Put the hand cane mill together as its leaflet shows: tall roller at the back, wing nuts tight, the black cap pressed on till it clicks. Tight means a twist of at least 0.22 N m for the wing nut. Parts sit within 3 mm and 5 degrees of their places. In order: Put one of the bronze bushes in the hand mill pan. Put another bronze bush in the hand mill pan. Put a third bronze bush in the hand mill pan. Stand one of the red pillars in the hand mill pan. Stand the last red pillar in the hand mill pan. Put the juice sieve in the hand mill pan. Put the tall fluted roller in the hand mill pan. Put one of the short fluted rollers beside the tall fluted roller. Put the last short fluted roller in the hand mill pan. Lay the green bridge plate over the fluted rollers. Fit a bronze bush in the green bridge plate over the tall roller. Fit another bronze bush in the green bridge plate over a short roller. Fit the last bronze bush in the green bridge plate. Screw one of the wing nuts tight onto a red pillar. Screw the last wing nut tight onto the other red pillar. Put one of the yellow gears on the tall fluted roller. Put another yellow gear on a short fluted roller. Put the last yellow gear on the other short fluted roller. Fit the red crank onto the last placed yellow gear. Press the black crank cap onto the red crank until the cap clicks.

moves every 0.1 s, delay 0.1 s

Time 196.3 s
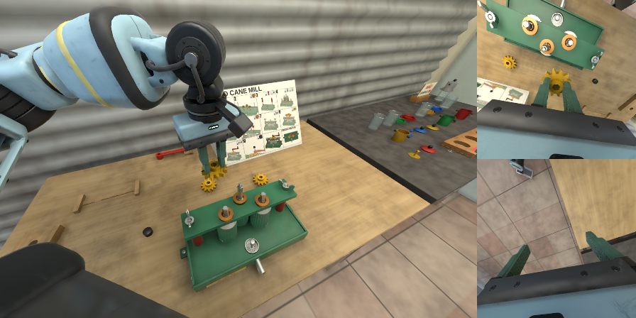C542 R607545292500600500475500597110e618494216 L492565311499600500414499449025e416520310 E517541

L523507490
L509507496e508499501
hold
hold
hold
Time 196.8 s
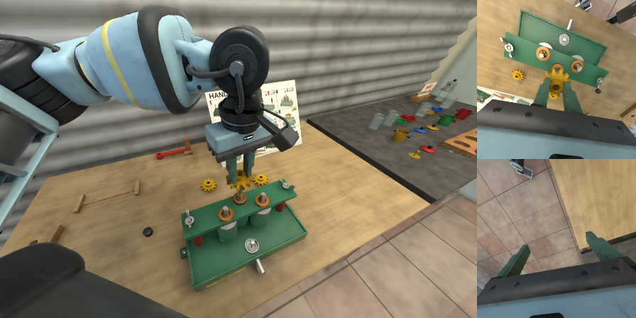C542 R607545292500600500475500597110e618494216 L498567309500600500414500449025e421520311 E517541

hold
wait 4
L501500499
L501502498
L502504497
L501504497
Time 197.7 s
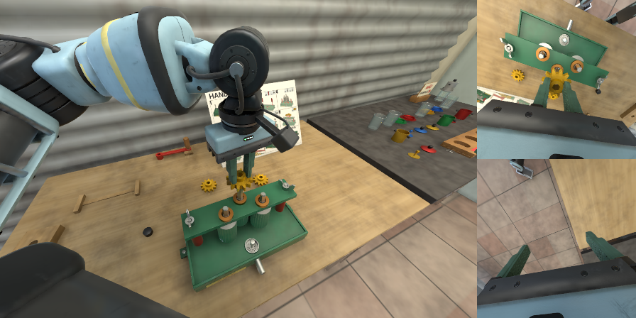C542 R607545292500600500475500597110e618494216 L498568308500600500414500449025e422520311 E517541

L501504498
L500505500
L500504500
L500503500
L500503500
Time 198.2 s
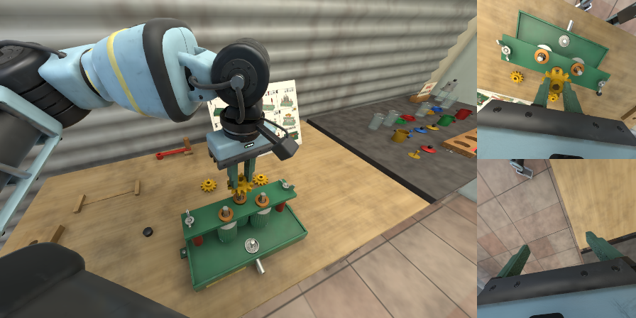C542 R607545292500600500475500597110e618494216 L498570308500600500414500449025e422522312 E517541

L500503500
L500504500
L500505500
L500503500
L500500500500500499500
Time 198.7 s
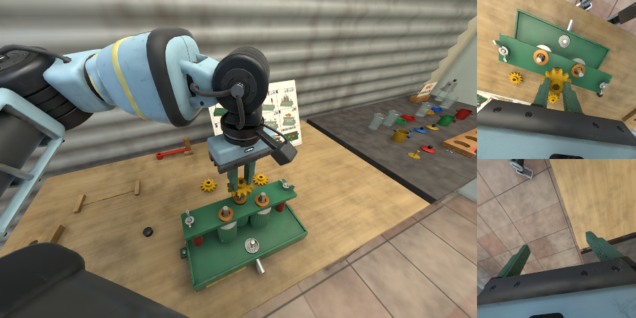C542 R607545292500600500475500597110e618494216 L498573308499600500414500449025e422523312 E517541

hold
hold
L500505500
L500510500
L500515500
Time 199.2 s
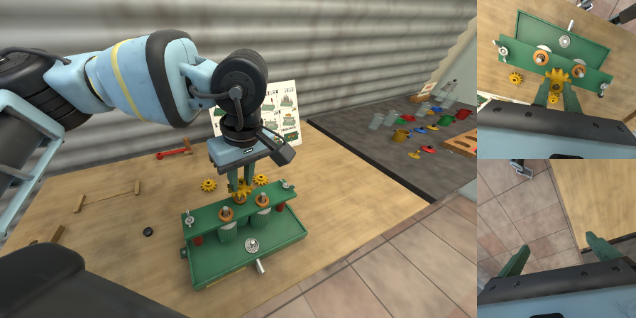C542 R607545292500600500475500597110e618494216 L498575308500600500414500449025e421524312 E517541

L500517500
L500514500
L500509500500500500513
L500505500
hold
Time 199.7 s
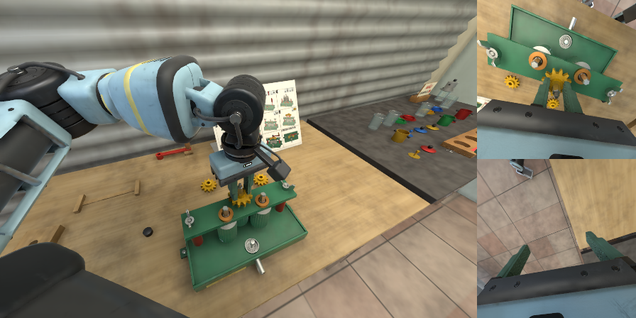C542 R607545292500600500475500597110e618494216 L498582308500600500414500449038e421528313 E517541

L500500500
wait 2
L500482500e500488497
L498466502500500500504e499479494
L491464511500501500500e492484494
L482473522500502500500
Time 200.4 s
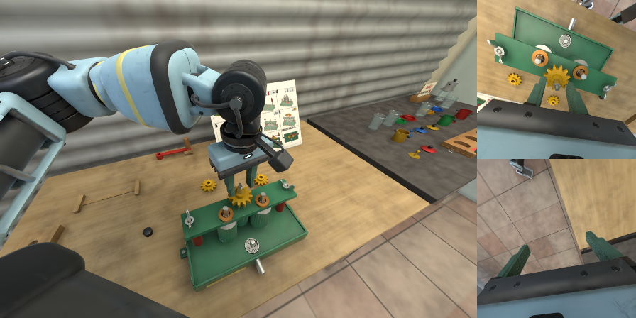C542 R607545292500600500475500597110e618494216 L497572309500600500414500449042e419522311 E517541

L477501531500503500500
L475530535500504500500
L475545534500505501500
L475548534500505500500
L476548533500505500500e481522499
